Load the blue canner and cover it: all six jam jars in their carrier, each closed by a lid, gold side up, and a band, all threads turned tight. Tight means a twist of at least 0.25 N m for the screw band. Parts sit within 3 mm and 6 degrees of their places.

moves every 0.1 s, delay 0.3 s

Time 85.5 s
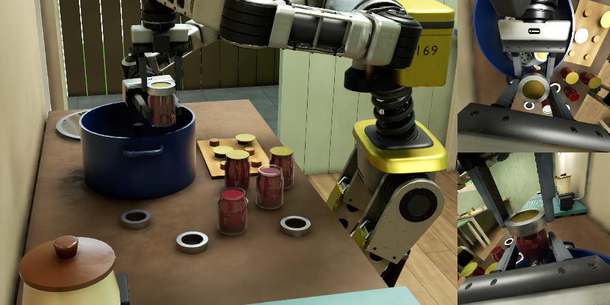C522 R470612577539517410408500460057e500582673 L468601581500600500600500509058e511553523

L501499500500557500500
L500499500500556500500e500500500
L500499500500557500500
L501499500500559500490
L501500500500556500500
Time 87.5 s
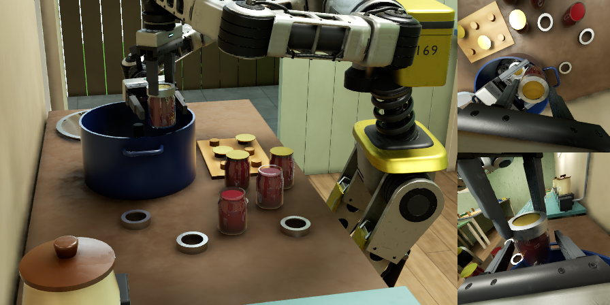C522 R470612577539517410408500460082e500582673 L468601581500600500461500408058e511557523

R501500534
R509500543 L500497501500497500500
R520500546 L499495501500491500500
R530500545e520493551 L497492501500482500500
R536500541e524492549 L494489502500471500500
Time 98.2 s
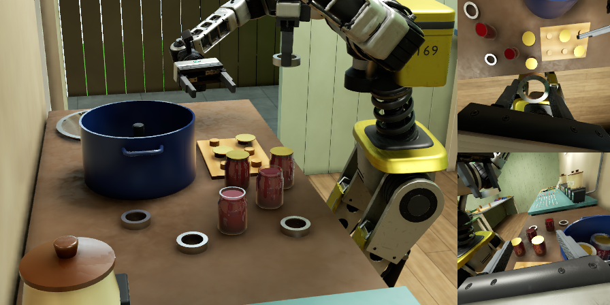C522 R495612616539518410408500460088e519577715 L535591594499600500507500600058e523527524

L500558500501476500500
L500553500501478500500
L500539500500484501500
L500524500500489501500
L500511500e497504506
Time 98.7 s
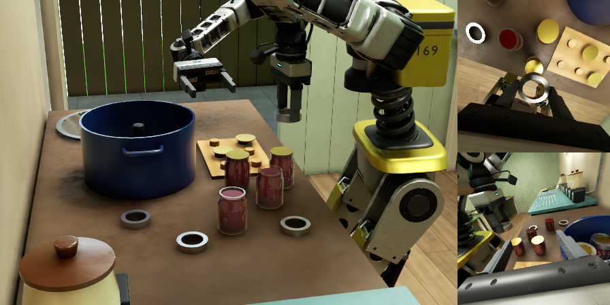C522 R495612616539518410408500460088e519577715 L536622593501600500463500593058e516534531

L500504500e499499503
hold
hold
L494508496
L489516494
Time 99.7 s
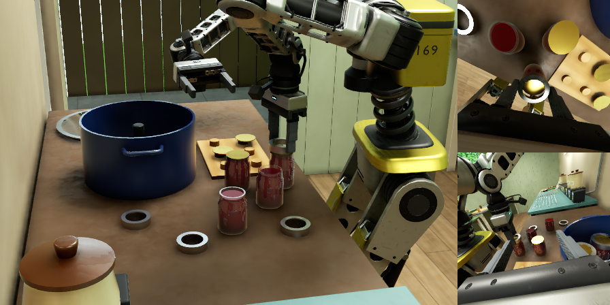C522 R495612616539518410408500460088e519577715 L533638592500600500451500587058e510543536

hold
hold
L500502500500511500500
L500504500500525500500
L501504500500539500500e500497506
L501503500500550499500e501493507
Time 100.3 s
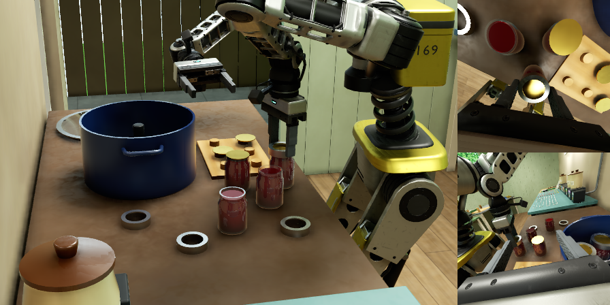C522 R495612616539518410408500460088e519577715 L533639592500600500451500587058e510544536

L501503500500556499500
L501503500500557500500
L501503499500557500500e501495506
L501503499500557500500
L500502499500557500500
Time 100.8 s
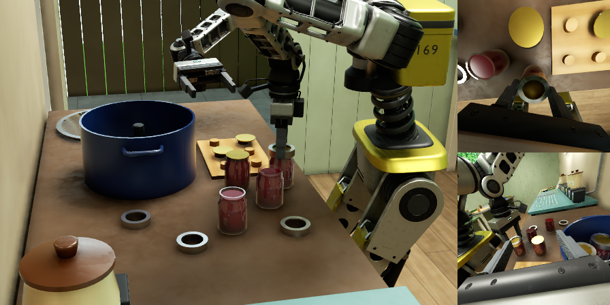C522 R495612616539518410408500460088e519577715 L533640592500600500522500597058e510542538

L500502499500557500500
L500503499499557500500e501494508
L500503499499557500500
L500502499500556500500
L500502499500556500500e502495506
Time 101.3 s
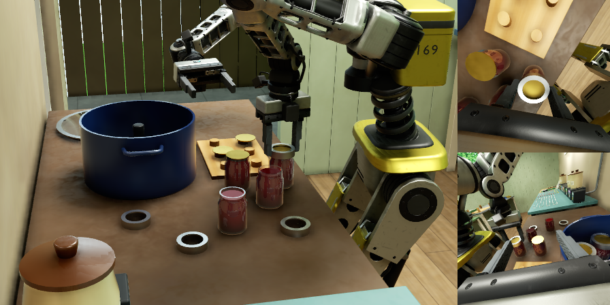C522 R495612616539518410408500460088e519577715 L533640592500600501595500530058e511540540

L500502500500557500500
L499502500500557500500
L499502500500557500500e501496506
L499502500500557500500
L499502500500557500500e502495507
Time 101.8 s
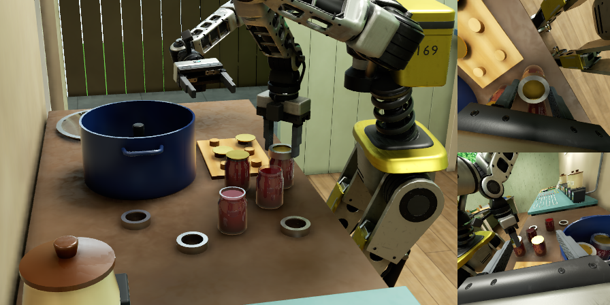C522 R495612616539518410408500460088e519577715 L533640592500600500575500433058e512536543

L499502500500557500500
L499502500500557501500
L499502500501557500500e502497506
L499502500500557500500
L500502501500555500500
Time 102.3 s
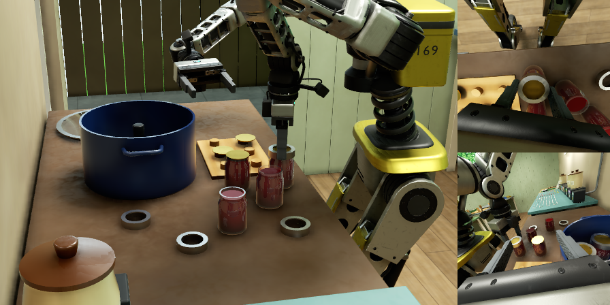C522 R495612616539518410408500460088e519577715 L533641592501600500480500402058e513534546

L500502501500545500500
L500502500501533500500e501498504
L500502500501518500500
L500502501500507500500
hold
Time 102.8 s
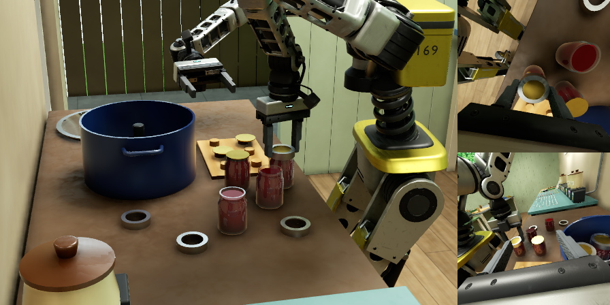C522 R495612616539518410408500460088e519577715 L533641592500600499408500461058e513532548

hold
L500496500
L500489500500498500500
L499475501500488500500
L499463501500476500500
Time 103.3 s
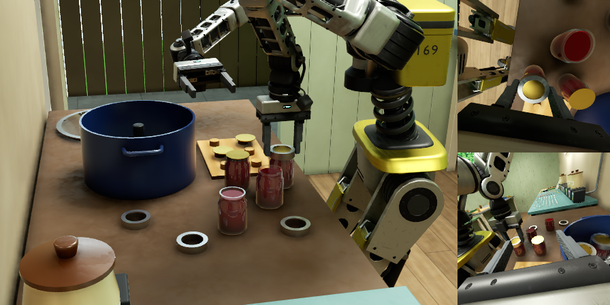C522 R495612616539518410408500460088e519577715 L533641592500600500403500477058e514532548

L496455502500463500500e523472478
L494453503500452500500e527471480
L489453506500447500500e528473484
L485456509500446500500e526477490
L479460513501446500500e523480497
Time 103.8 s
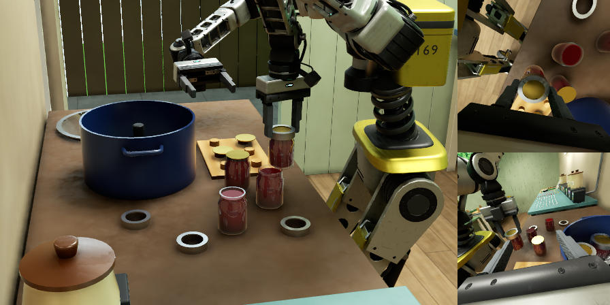C522 R495612616539518410408500460088e519577715 L532627592500600500415500447058e520522541

L474466515500446500500e518483507
L469475517500446500500e512486518
L469484518500446501500e508489525
L475492514500446501500e509490526
L484497509500446501500e512490524
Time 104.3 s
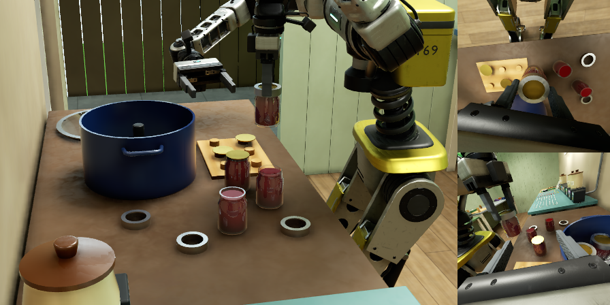C522 R495612616539518410408500460088e519577715 L523604597501600500499500400058e533510537

L492499504500446501500e509493515
L498499501500447500500e504497506
L500499500500446500500e501499501
R501500500 L500499500500446500500e500500499
R506500499 L500499500500446501500e500500499
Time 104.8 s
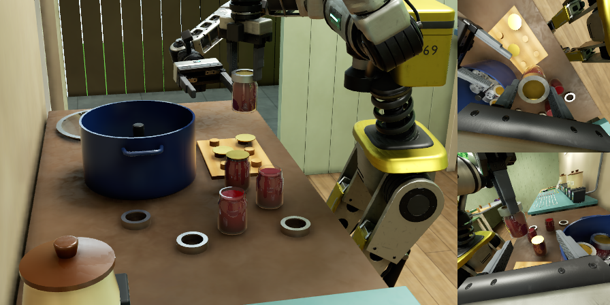C522 R495612616539518410408500460088e519577715 L512600603500600500584500445058e538505549

R514500497 L500499500500446500500e500500499
R525500489 L500499500500446500500e502499502
R533500481 L500499500500446500500e502499502
R533500473 L500499500500446501500e502499501
R528500468 L500500499500447500500e501500500
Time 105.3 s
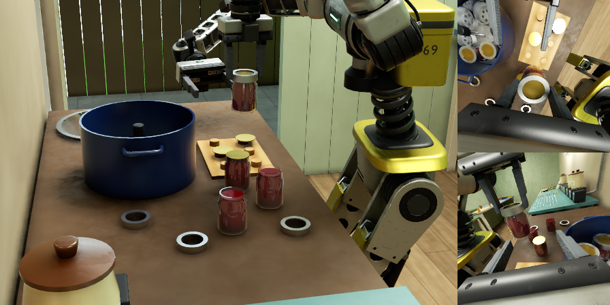C522 R497612615539518410408500460088e520577716 L512600603500600500592500540058e538505549

R519501473 L500500499500456500500e500500500
R510501482499500500465 L500499500500468500500e500500500
R504500492 L501499501500483500500
R501499498500500500500
R500499500500500500493
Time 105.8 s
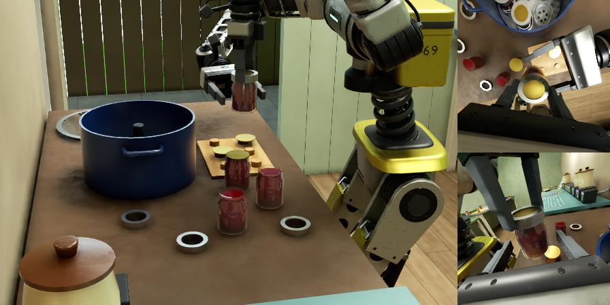C522 R512612602539518410408500460088e519578714 L512600603500600500522500598058e539505550

hold
hold
L500500500500518500500
L500500500500537500500
L500500500500549500500
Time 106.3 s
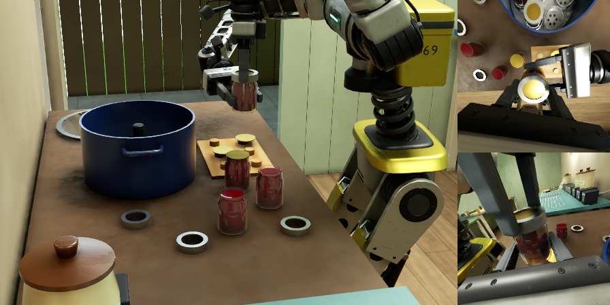C522 R513612600539517410408500460057e518579713 L512600603500600500507500600058e539505550

L500500500500554500500
L500500500500556499500
L500500500500556499500e483518485
L500500500501556500500
L500500500501556500500
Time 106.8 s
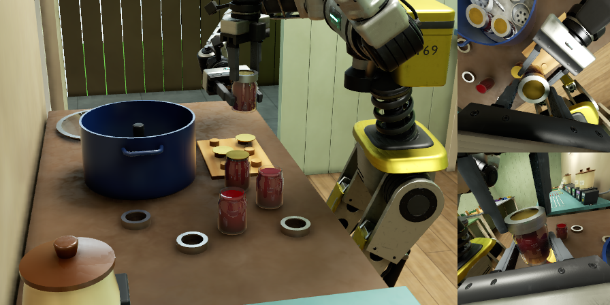C522 R513612600539517410408500460057e518579713 L512600603500600499574501567058e532510544

L500500500500556500500e486518490
L500500500500556500500
L500500501500557500500e488517493
L500500501500557500500
L499500501500557500500e490517495
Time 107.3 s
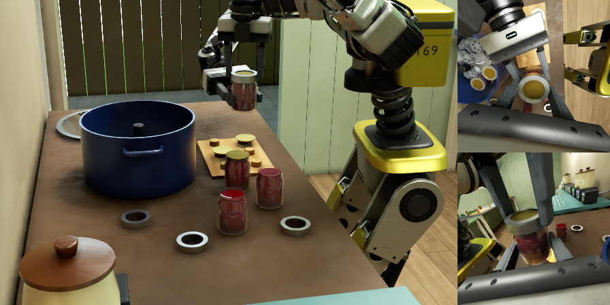C522 R513612600539517410408500460057e518579713 L512600603500600500596500471058e523520537

L499500500500556500500
L500500500500556500500e491516496
L500500501500557500500
L500500501500557500500e493514497
L500500501501557499500
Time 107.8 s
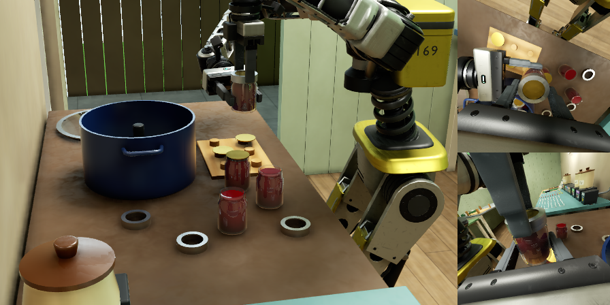C522 R513612600539517410408500460057e518579713 L512601603500600500524500403058e518530533

L501500500500558500490
L501500500500555500490e494513498
L501500500500540500500
L501500501501524499500
hold
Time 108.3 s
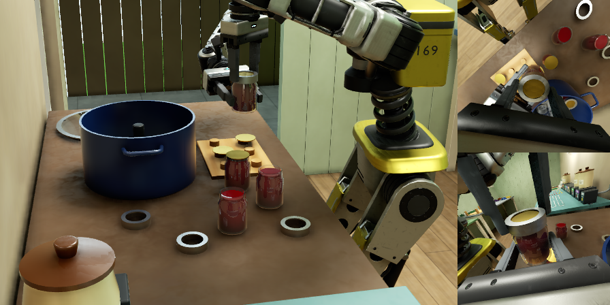C522 R513613600538517409408500462058e518579713 L511601603500600499430499429059e513538532

L501500500500505500504
L501500501
hold
hold
hold
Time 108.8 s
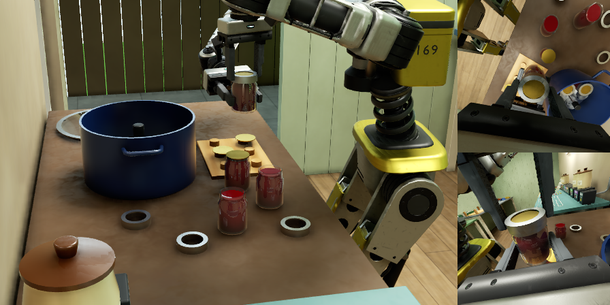C522 R513612600537517409407500462057e518579713 L512600603500600500412500452057e512540531

R501499499500498500525
hold
hold
hold
R499501505
R496501511
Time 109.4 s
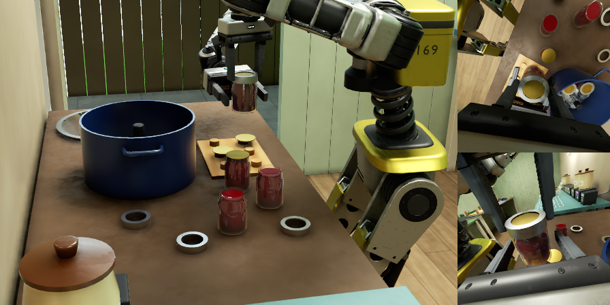C522 R513612600539517409408500461082e518579713 L512601604500600500411500454057e512541532

R492500523500500500506
R490500538
R491500550 L498497500500496500500
R495500556 L496493501500491500500
R500500559e534491524 L488490503500481500500
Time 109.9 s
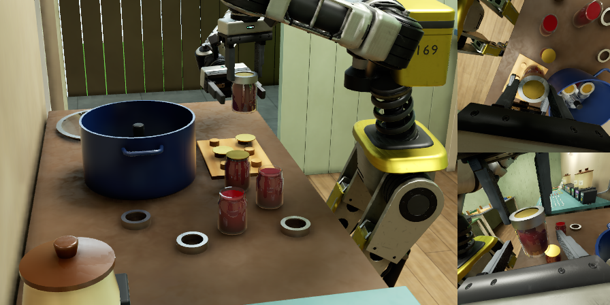C522 R511612607539517410408500460088e520579715 L512601603500600500411500454057e512541532

R504500560e535489522 L475490506500468500500e502490508
R508500559 L464491509500457500500e501491512
R512500558 L459494510500452500500e500493516
R515500556 L457496510500450500500e498496519
R516500553 L456498511500449501500e497497522
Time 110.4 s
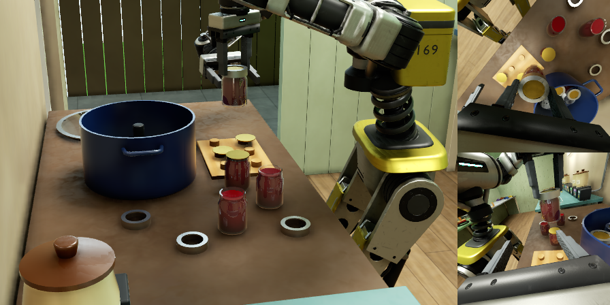C522 R510612637539517409408500461088e537574728 L504597605500600500434500425057e513538533

R514500543 L456500511500448501500e497499524
R511501529 L456502511500448501500e497502527
R506501516 L457504510500450501500e496506528
R502500506 L461507509500454500500e496510528
L470509506500463500500e497510523
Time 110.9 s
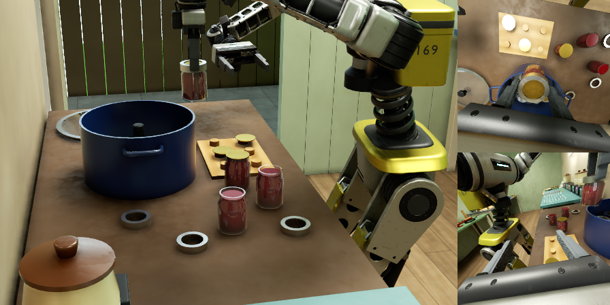C522 R517612664539517409408500461088e555571735 L481596611500600500522500402057e511536544

L483509504500476501500
L494506502500488501500
hold
L500500500500499500500
hold
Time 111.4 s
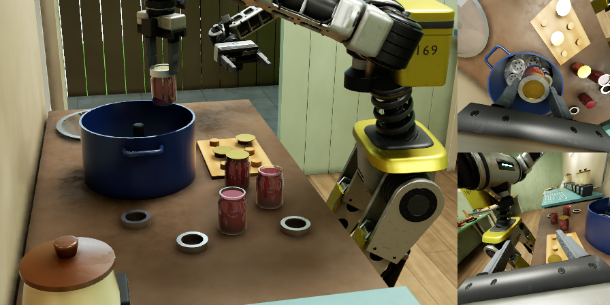C522 R518612666539517410408500460088e558571736 L465600614500600500577500436057e510541557

hold
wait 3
L501507500
L501516500
L500526500
L500532500
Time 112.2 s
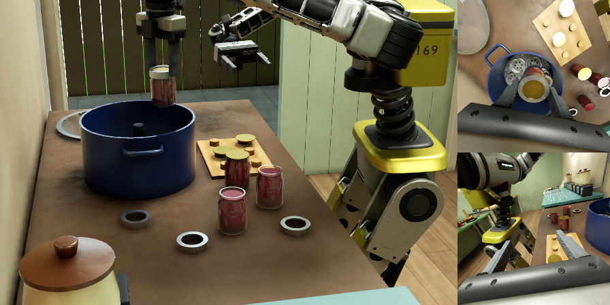C522 R518612666539517410408500460088e558571736 L465601614500600500578500438057e509541557

L500538500
L500539501
L500540500
L500539500
L500534500
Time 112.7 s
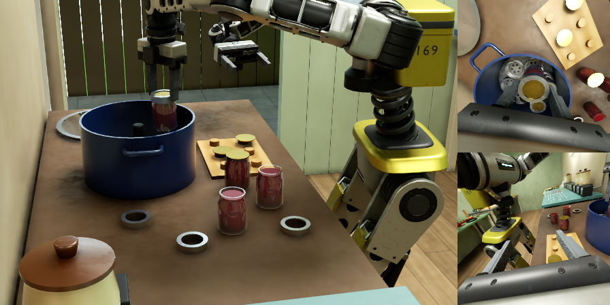C522 R518612666539517410408500460088e558571736 L465618614500600500578500438057e507548557

L500526500
L501518500e499508503
L500513500e500505502
L500506500e499503503
L500503500e500502500
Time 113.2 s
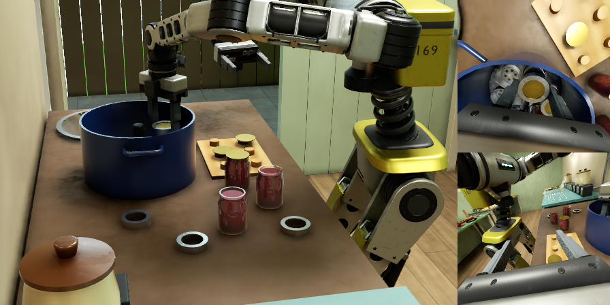C522 R518612666539517410408500460088e558571736 L465636614500600500578500438057e505558558

hold
hold
L500500500501500500510
L500500500501500500508
hold
hold
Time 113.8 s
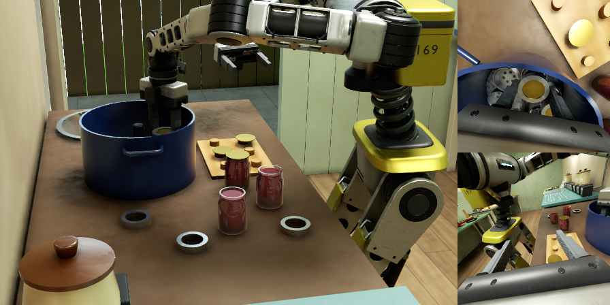C522 R518612666539517410408500460088e558571736 L465639614500600500578500438057e505560559

hold
L500497500
L500492500
L500481500
L501470501
L503459505
